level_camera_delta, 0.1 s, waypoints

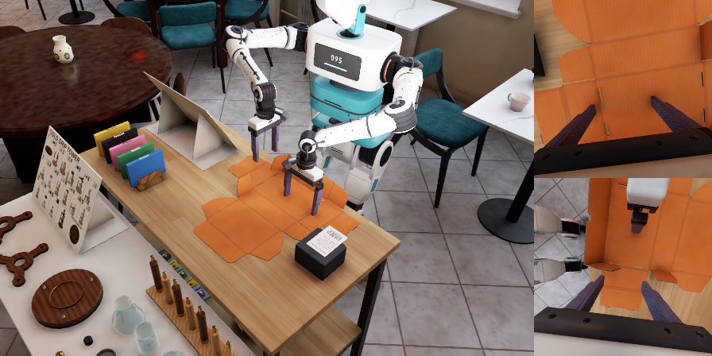R 0 1028 1372, 0 100 -1, -72 -1 -69, 86. L 127 1128 1210, -6 100 -6, -68 0 73, 128. Base. Camera 1943, 0 64 77, 100 -1 0

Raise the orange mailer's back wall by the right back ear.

R460508474501500500540 L504513500498500498501 B500500500
